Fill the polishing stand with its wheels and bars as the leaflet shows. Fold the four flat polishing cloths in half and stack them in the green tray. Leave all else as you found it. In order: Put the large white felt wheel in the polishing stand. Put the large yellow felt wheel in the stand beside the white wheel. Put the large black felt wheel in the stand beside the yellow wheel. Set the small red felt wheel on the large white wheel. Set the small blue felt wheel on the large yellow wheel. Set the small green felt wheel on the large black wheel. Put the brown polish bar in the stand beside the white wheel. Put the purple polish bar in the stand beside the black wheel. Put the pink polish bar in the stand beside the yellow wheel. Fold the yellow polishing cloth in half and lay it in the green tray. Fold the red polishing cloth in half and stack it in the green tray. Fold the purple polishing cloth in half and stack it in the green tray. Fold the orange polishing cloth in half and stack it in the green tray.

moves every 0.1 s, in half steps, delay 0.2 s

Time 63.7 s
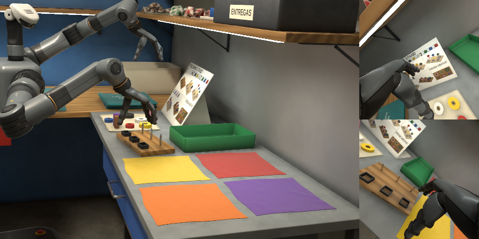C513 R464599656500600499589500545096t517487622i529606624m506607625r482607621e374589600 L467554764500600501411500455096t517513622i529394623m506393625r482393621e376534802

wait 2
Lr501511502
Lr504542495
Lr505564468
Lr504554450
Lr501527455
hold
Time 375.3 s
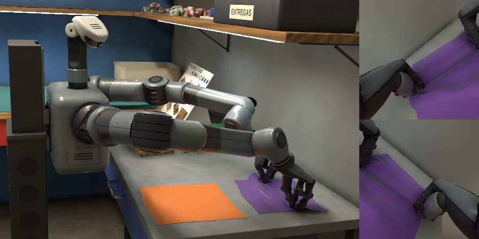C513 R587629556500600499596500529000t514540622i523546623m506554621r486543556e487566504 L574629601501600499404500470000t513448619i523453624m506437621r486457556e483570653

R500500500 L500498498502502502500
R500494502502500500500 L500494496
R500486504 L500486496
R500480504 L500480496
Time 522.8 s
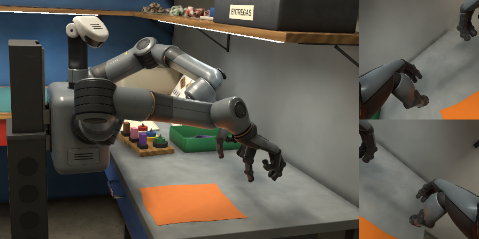C513 R561607548506600502595493529048t517514624i526579625m506579625r487540567e455548499 L546607596505600502404505471048t517486624i526421625m506421625r487460566e474538662

hold
hold
hold
Le505508509
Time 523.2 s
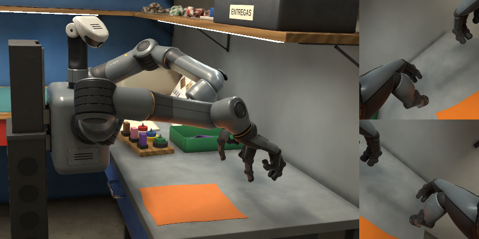C513 R561607549506600502595493529048t517514624i526579625m506579625r487540567e455548499 L547607593505600502404506471048t517486624i526421625m506421625r487460566e475539659

Le514524516
Le518532520
hold
Le505510507
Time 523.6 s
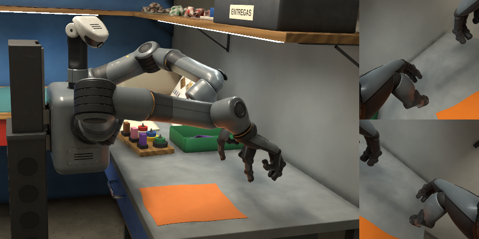C513 R561607548506600502595493529048t517514624i526579625m506579625r487540567e455548499 L547607593505600502404506471048t517486624i526421625m506421625r487460566e476541661

L498498500
hold
hold
hold
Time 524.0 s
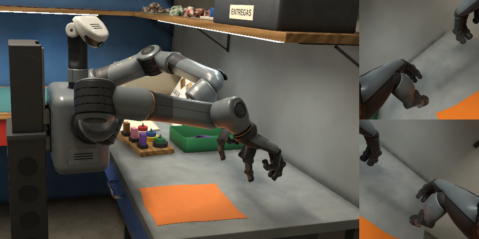C513 R561607548506600502595493529048t517514624i526579625m506579625r487540567e455548499 L547607593505600502404506471048t517486624i526421625m506421625r487460566e478544663

B496500500
B486500500
B471500500
B457500500
B448500500
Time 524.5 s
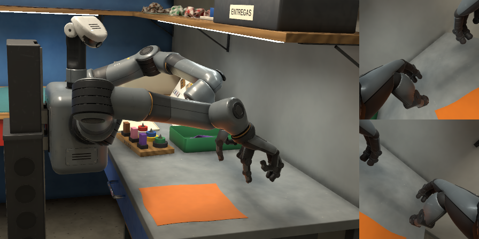C513 R559607548506600502595494529048t517514624i526579625m506579625r487540567e453548499 L545607593505600502404505471048t517486624i526421625m506421625r487460566e475544662

B443500500
B443500500
B449500500
B459500500
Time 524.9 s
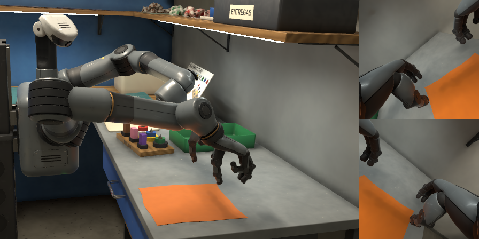C513 R535607540506600502595493529048t517514624i526579625m506579625r487540567e433548491 L521607585505600502404506471048t517486624i526421625m506421625r487460566e455544655

B471500500
B486500500
hold
hold
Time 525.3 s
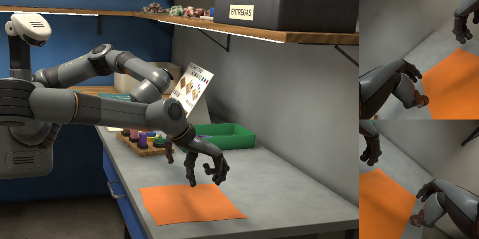C513 R520606534507600502595493529048t517514624i526579625m506579625r487540567e415548485 L505606579506600502404506471048t517486624i526421625m506421625r487460566e438544649

hold
hold
hold
hold
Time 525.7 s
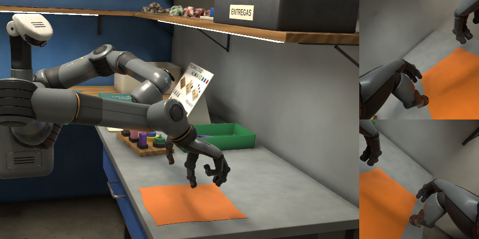C513 R521607534506600502595494529048t517514624i526579625m506579625r487540567e415548485 L507607579505600502404506471048t517486624i526421625m506421625r487460566e437544648

hold
R498510502 L502510502
R494518501500502502500 L500518504500502500500
R494530501500504502500 L500530504500504502500
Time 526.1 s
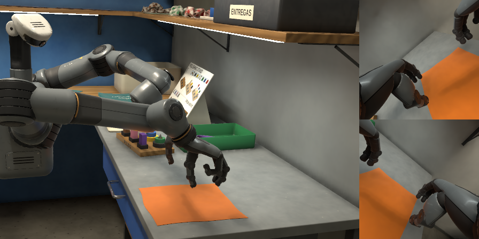C513 R521607534506600502595493529048t517514624i526579625m506579625r487540567e415548485 L506607579505600502404506471048t517486624i526421625m506421625r487460566e437544648

R494538501500506502500 L501538506500504502500
R494542503500504502500 L501542506
R494542501500502502500 L501540506498502500500
R498538502 L500536502
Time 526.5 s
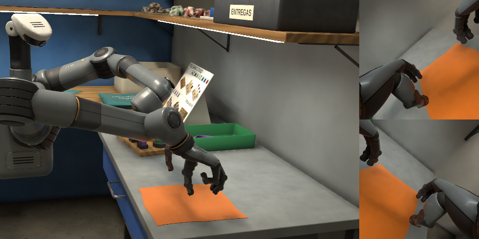C513 R519614534505600501596495526048t517514624i526579625m506579625r487540567e415548485 L506614580504600502404505473048t517486624i526421625m506421625r487460566e438546649

R498538500 L502536502
R500536500 L500538500
R500534498 L500534500
R500524500 L498524500
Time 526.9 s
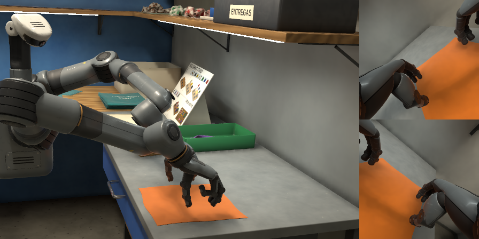C513 R518622535504600501597496526048t517514624i526579625m506579625r487540567e417548485 L507623581504600501404505474048t517486624i526421625m506421625r487460566e440550650

R500516500 L500516502
R500506500498502500500
L500502500
R498500502500500500500
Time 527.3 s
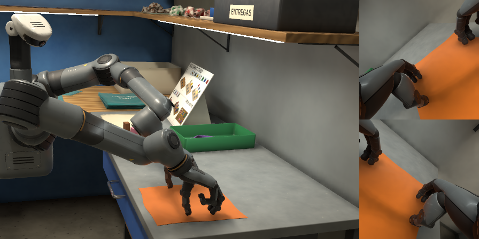C513 R518627535504600501596496526048t517514624i526579625m506579625r487540567e419549485 L507627581505600501404505474048t517486624i526421625m506421625r487460566e441552649

hold
R500500500
R500502500 L500500500
R500504500 L500504500
R500506500
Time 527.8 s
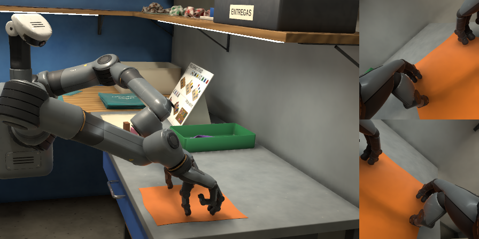C513 R518627535504600501597496525048t517514624i526579625m506579625r487540567e419549485 L507627581505600501404505474048t517486624i526421625m506421625r487460566e441552649

R500506500 L500504502
R500506500 L500504500
R500506500
R500508500 L500504500
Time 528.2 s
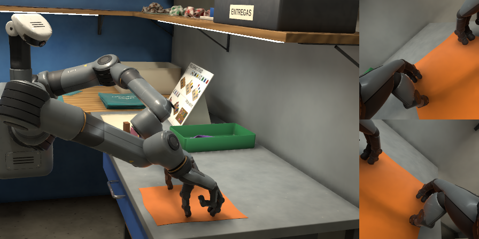C513 R518628535504600501597496525048t517514624i526579625m506579625r487540567e420549485 L507628581505600501404505474048t517486624i526421625m506421625r487460566e441553649

hold
Rt500501500 L500506500
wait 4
R502506500 L502506500
R502506500500500502500 L502506500500500502500
R502506500500500504500 L502506500500500504500
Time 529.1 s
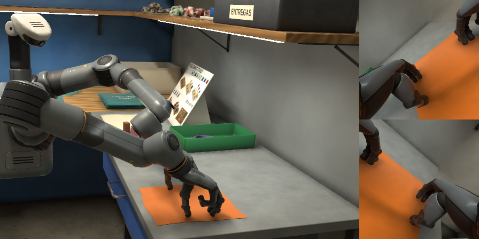C513 R518629535504600501597496525048t517514624i526579625m506579625r487540567e420550485 L506628581504600501404504474047t517485624i526421625m506421625r487460566e441553649

Rt500501499 L502506500500502504500t499501499
R500506500500500502500
hold
Rt501501500
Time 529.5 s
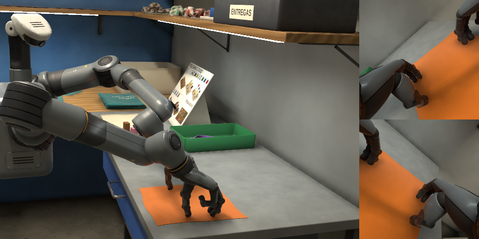C513 R518629535502600500597498525048t516514624i526579625m506579625r487540567e421550485 L507629581502600500403502474047t517485624i526421625m506421625r487460566e441554649

L500506500
R500506500 Lt500500501m500499500
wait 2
Rt500506501i500495500m500495500 Lt500495500i500505500m500505500
Rt500505501
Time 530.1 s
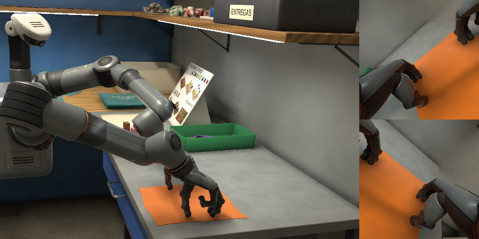C513 R518629535502600500597498525048t516514623i526579625m506579625r487540567e421550485 L506629581502600500403502475048t517485623i526421625m506421624r487460566e441554649

R500508498500500502500i500495500m500495500
R502508498t501505500i500495500m500495500 Li500505500m500505500
Rt500505500 L504508502t500496500
Rt500506500
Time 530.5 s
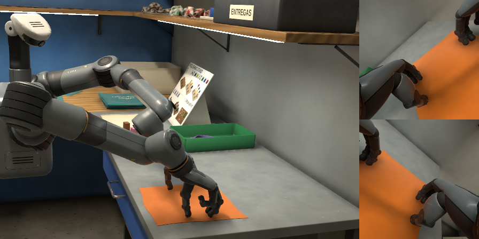C513 R518629535501600500597499525041t516516624i526574625m506574625r487540567e421550485 L506629581502600500403502475042t517484623i526426625m506425624r487460566e441554649

Rt501513498i500495499m500495498r500500498 Lt500495500
Rt502526494i499489497m500489496r500500497 Lt500494500
Rt503533491i499486496m500486495
R504506500t502524493m500490497r500500497 Lt501493499i500502499m500503499
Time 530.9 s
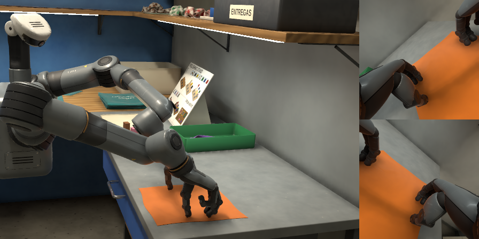C513 R518629535500600500597500525034t516518624i525568624m506569624r487540566e422550485 L506629581502600500403502475038t517483624i526429625m506428625r487460566e441554650

R502502500500500500500t499486503i501510502m500509503r500500502 L502502500500500500500t502481496i499509498m500508497r500499498
Rt498475506i501513503m500514504 Lt503470492i499514497m500513496r500500497
Rt498474506i501513503m500513504 Lt503472491i499514497m500513496
Rt499484503i501510502m500507502 Lt502481493i499511497m500510497r500500497
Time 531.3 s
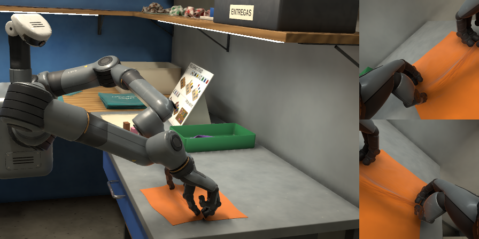C513 R518630535500600500597500525010t518536620i525561622m506563622r487540565e422550485 L506629580501600500403501475022t517473622i525434623m506433623r487460565e441554650

Rm500504501 Lt501490497i499508498m500508498r500500497
Rt499490501i500501500m500502501
R496506498i500497500 L500500498t500498501i499507499m500502501r500500497
Lt499501502i500505499m500501501
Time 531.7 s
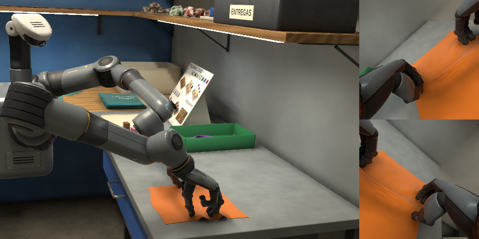C513 R519629535501600500597499526034t517523624i526574625m506573625r487540566e422550485 L506629581501600500403501475000t519455617i525442623m506445620r487460562e441554650

Rm500500501 Lt499504503i500504500m500500502r500499497
Rm500499500 Lt499506503
Rt500494501 Lt499507503i500503500m500499501
R498508498t500496500m500498499 L500502502t499506502i500501500m500499501r500499500
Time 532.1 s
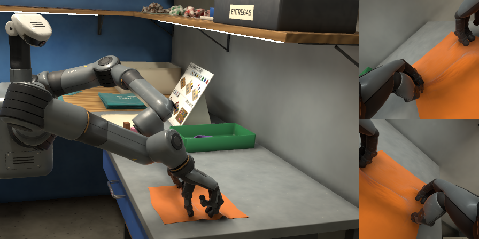C513 R519629535501600500597499526035t516520624i526571625m506573626r487540566e422550485 L506629580502600500403501475000t518457620i524443624m506445622r487459558e441554649

Rt500497500 Lr500499501
Lt500503501i500499501m500499501r500500503
Rt500498500 Lt500506501i501493501m500493501r500501505
Lt500511501i501488501m500488501r500501506
